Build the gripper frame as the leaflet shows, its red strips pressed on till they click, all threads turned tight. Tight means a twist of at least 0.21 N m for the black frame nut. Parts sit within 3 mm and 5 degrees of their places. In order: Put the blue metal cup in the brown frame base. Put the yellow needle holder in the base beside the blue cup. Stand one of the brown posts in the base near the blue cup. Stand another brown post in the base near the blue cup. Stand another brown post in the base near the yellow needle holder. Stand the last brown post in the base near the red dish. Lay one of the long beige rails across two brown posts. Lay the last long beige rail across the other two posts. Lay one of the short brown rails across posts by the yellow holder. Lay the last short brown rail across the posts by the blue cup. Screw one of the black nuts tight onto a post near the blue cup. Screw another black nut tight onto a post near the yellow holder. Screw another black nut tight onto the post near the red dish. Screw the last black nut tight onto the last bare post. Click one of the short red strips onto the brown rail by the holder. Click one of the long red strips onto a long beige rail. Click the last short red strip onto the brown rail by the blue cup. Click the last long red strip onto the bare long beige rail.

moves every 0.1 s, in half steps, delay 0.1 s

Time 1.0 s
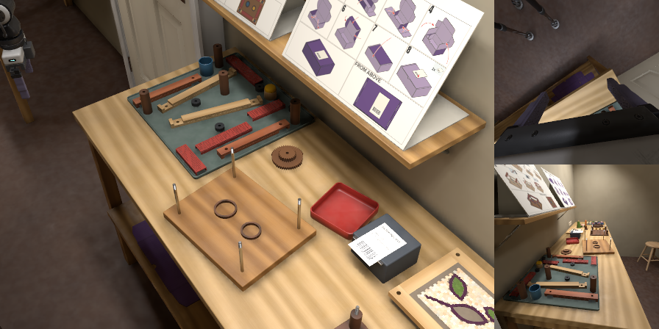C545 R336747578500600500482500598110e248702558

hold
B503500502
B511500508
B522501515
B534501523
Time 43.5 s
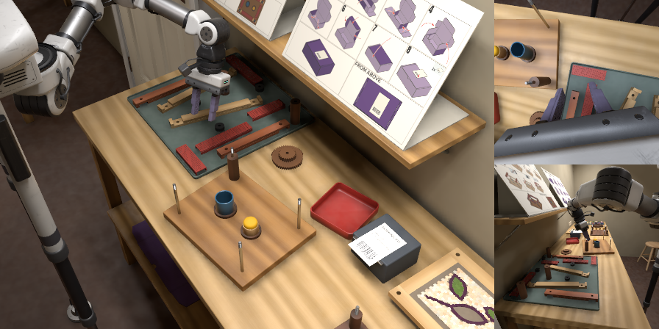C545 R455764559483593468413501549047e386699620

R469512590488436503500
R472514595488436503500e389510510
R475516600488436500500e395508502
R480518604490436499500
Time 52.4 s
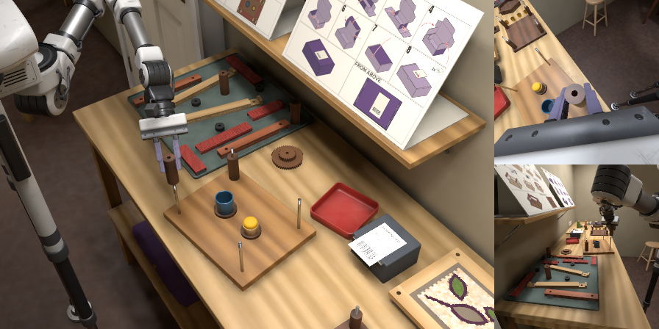C545 R441757498513571431402500481028e391694617

hold
hold
R501510502
R501518502501502502500
R500522500
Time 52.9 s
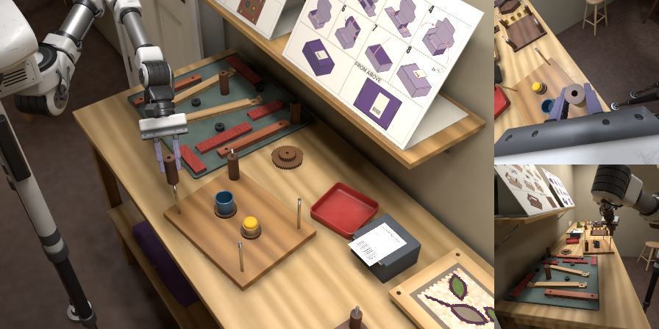C545 R441757498513571431402500481028e391694617

R500520500
R498528501
R498536501
R500544500
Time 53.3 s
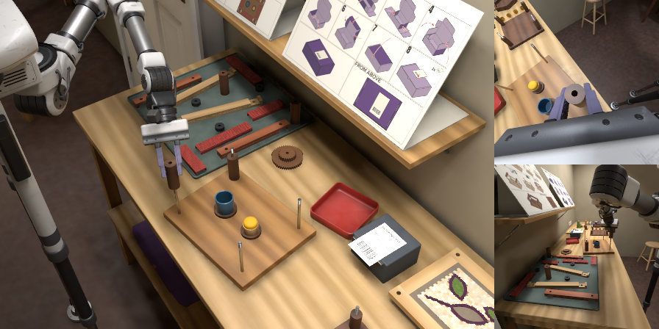C545 R441762498512571431402500482028e393695616

R500548500
R500548500
R500548500e521516496
R500548500e520532502
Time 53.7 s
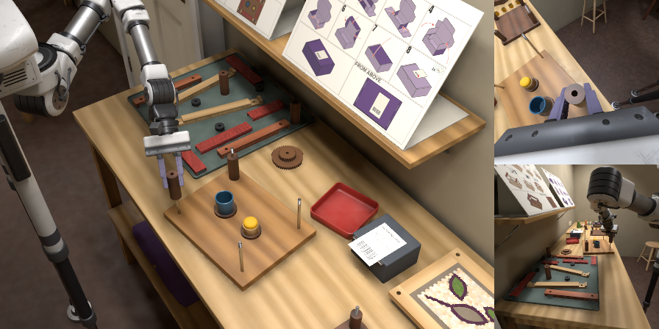C545 R441772498512571431402500482028e398696615

R500550500e520530502
R498548501
R498544501
R500536500
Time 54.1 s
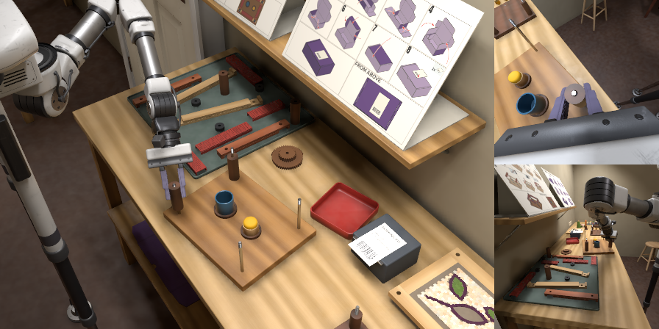C545 R441782498512571431402500482028e402702615

R499526498
R499514498
hold
hold
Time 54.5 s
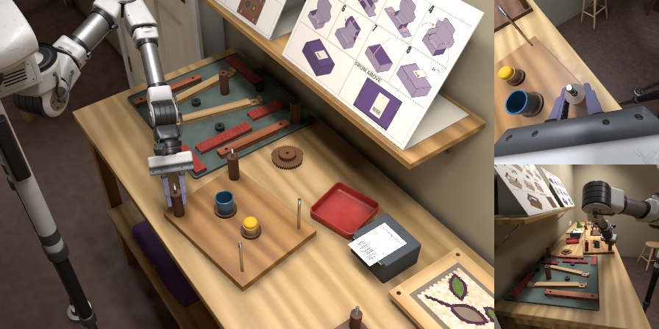C545 R441788498513571431402500482028e405704614

R498502501500500500519
hold
hold
hold
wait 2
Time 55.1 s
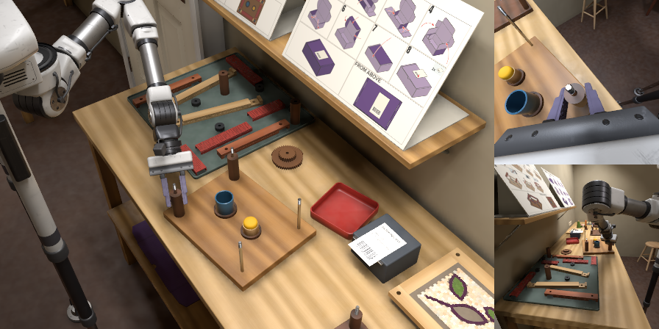C545 R441788498513571431402500482039e405704614

R500496500
R502476499
R500454500
R501434502
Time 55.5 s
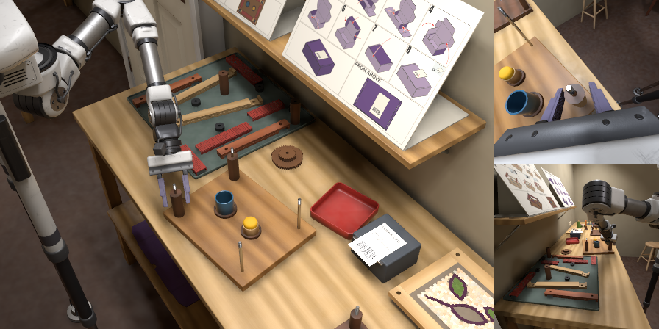C545 R441786498513571431402500482047e404703614

R505424508500496500500
R524422527500480500500e440476521
R541426550497460499500e422484525
R559442572496446498500e415504530
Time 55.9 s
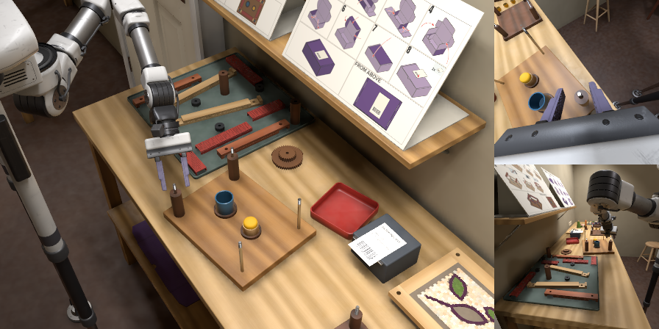C545 R443771501517571432403500476047e395698617

R570462586496440498500e421512528
R576484596496438498500e438530522
R579496597496436498500e456536520
R580506598496436498500
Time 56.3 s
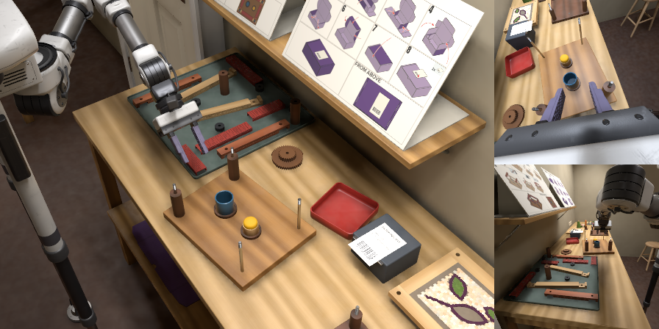C545 R457763518544569443420500439047e379700623

R580512598499438498500
R579518597499440498500
R580522594501442497500e520558506
R579524592501446497500e529552501
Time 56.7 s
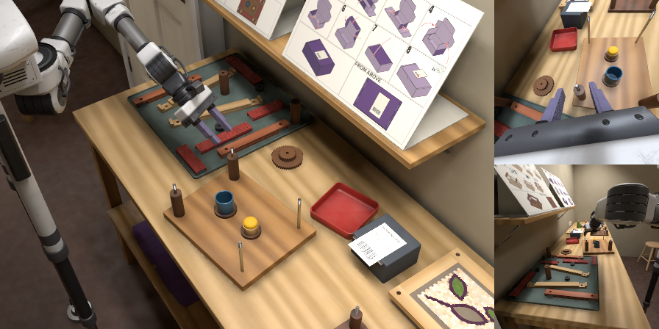C545 R473764538566568466455500411047e376711626

R580522591501448497500e533546500
R579522590501452497500e541542493
R579522590501454497500e542532492
R578524588502456499500e546530490
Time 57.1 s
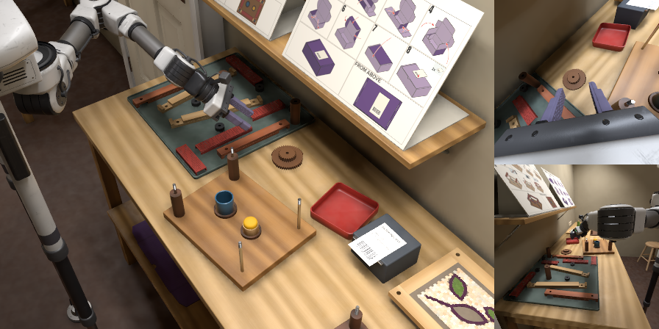C545 R490768557575566493491500400047e382720625

R577520589502458499500e553512483
R576524587502460499500e553508483
R578516588502462499500e554504481
R577516586502462499500e557514478
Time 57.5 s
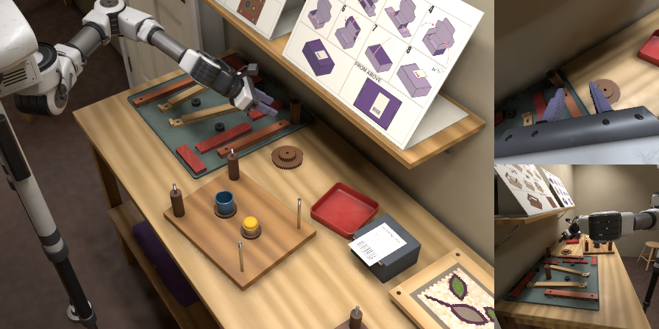C545 R507772576574565516521500402047e392724623

R572518582502466499500e556518477
R563516567502478499500
R547514549
R526520526
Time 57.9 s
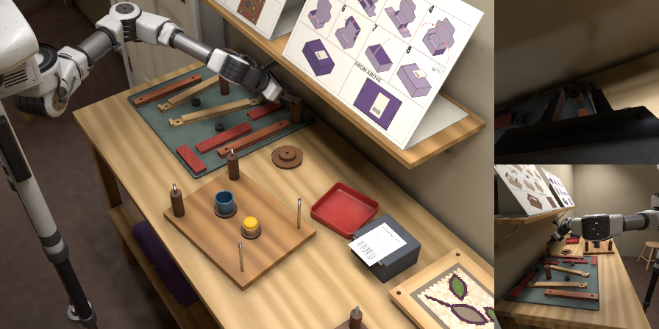C545 R522775593569564533543500410047e402727618

R510526508
R502520499
hold
hold
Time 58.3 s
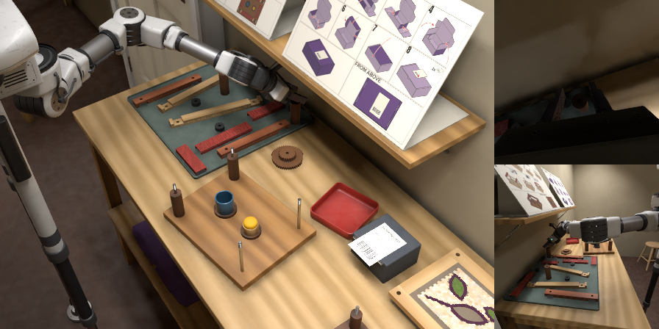C545 R525779597569564534544500410047e404729617

hold
hold
R500518500
R498534501
R498546501e499522498
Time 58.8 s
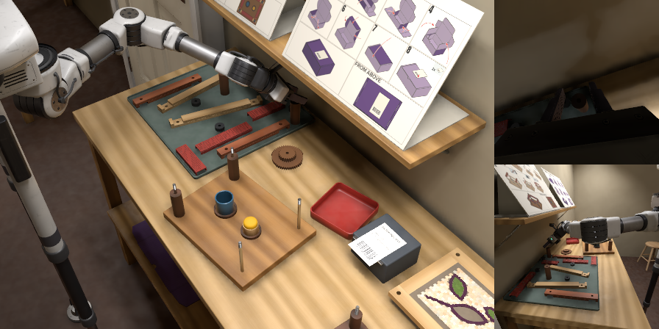C545 R525781596569564534543500410047e404730617

R498544501e501520497
R499536498e501520497
R499528498e501518497
R500514500e503504498
